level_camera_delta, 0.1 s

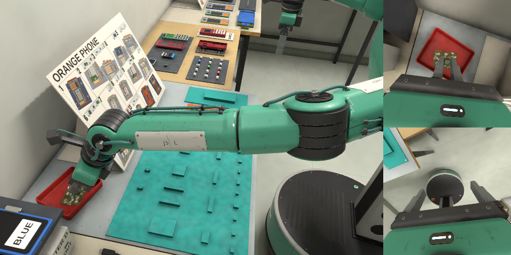R 353 447 1027, 0 100 0, 34 0 94, 110. L -241 569 451, -50 86 4, 7 0 100, 17. Base. Camera 1406, 4 64 77, 100 -6 0

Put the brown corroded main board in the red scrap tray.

R501500500500500500500 L508474499 B500500500
